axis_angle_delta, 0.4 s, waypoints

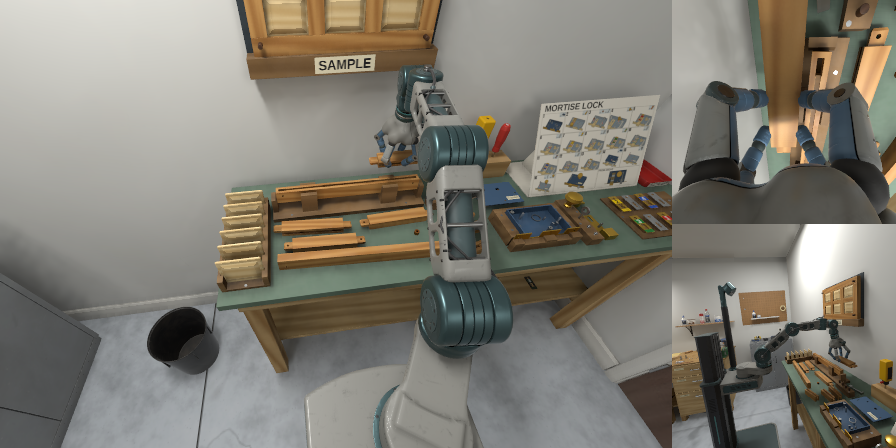R 757 -148 101, 21 -2 -98, -68 71 -16, 55, tips 0 -38 156, 36 0 156, 0 36 156, -38 0 156. Base. Head -9 49. Camera 17 151 656, 65 -10 -75, -15 -99 0

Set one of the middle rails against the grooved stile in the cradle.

position: 0.2 5.6 5.7; rotation: 0.29 -0.66 -0.69 26.9; gripper: 4.1; thumb: 0.0 2.2 -0.9; index: -3.4 0.0 -1.6; middle: 0.0 -3.4 -1.6; ring: 3.5 0.0 -1.6
base: 0.0 0.0 0.0
